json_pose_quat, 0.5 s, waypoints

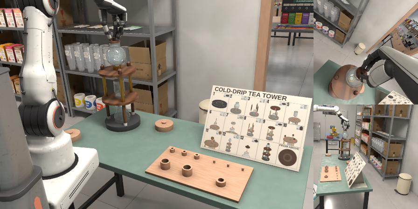R 718 4 495, 1 -2 -100, 94 -35 1, 23, tips 21 44 177, 34 89 178, 9 89 178, -14 57 93, -30 55 84. Camera -640 -561 731, 89 24 -39, 23 -97 -5
{"arm": {"position": [0.718, 0.004, 0.495], "rotation": [0.009, 0.820, 0.572, -0.001], "gripper": 0.023, "thumb": [0.021, 0.044, 0.177], "index": [0.034, 0.089, 0.178], "middle": [0.009, 0.089, 0.178], "ring": [-0.014, 0.057, 0.093], "little": [-0.030, 0.055, 0.084]}}

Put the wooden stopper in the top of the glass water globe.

{"arm": {"position": [0.717, 0.003, 0.547], "gripper": 0.045, "thumb": [0.021, 0.033, 0.176], "index": [0.034, 0.099, 0.178], "middle": [0.009, 0.100, 0.178], "ring": [-0.014, 0.057, 0.094], "little": [-0.030, 0.055, 0.085]}}
